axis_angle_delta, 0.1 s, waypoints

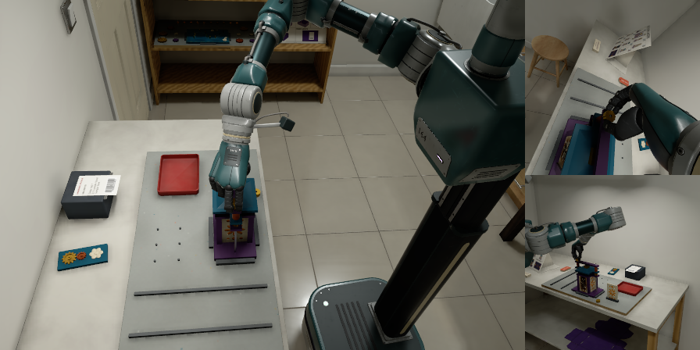R 509 -25 235, 0 -1 -100, 36 93 -1, 18, tips 16 30 123, 24 63 125, 6 64 125, -10 42 56, -22 42 51. Base. Camera 609 552 916, -18 -68 -71, -98 20 6

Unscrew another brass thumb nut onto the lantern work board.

position: 0.1 0.0 -0.1; rotation: 0.00 0.00 1.00 18.5; gripper: 0.4; thumb: 0.0 1.4 -0.4; index: -0.1 -0.7 -0.2; middle: 0.0 -0.7 -0.3; ring: 0.0 0.0 0.0; little: 0.0 0.0 0.0
base: 0.0 0.0 0.0
